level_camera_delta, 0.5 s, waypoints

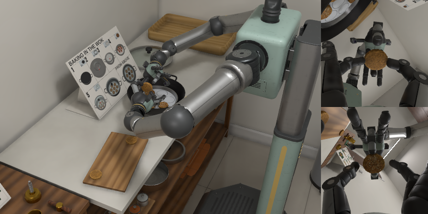R -42 942 1436, -18 1 -98, 69 -71 -13, 62, tips 0 -41 145, 23 102 129, 0 39 146, -23 102 129. L -45 945 1425, 19 0 98, -70 -70 14, 40, tips 0 32 129, 23 -86 142, 0 -25 131, -23 -78 145. Base. Camera 1150, 1 59 81, 100 -1 0

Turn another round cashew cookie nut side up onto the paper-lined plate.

R500500500500500500482t500510500i500500500m500489500r500500500 L501499500500500500485t500497500i500496497m500506497 B500500500
